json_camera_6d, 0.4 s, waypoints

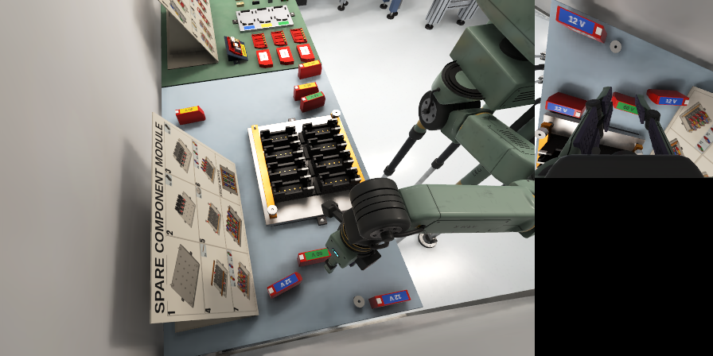R 153 176 610, -1 54 84, -86 43 -29, 37. Base. Camera 1596, -2 -49 -87
{"arm": {"position": [0.153, 0.176, 0.610], "rotation": [0.517, 0.725, -0.455, -0.856, 0.430, -0.287], "gripper": 0.037}, "base": [0.000, 0.000, 0.000]}

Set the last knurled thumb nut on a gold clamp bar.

{"arm": {"position": [0.203, 0.224, 0.590], "rotation": [0.904, 0.365, -0.223, -0.428, 0.748, -0.507], "gripper": 0.037}, "base": [0.000, 0.000, 0.000]}
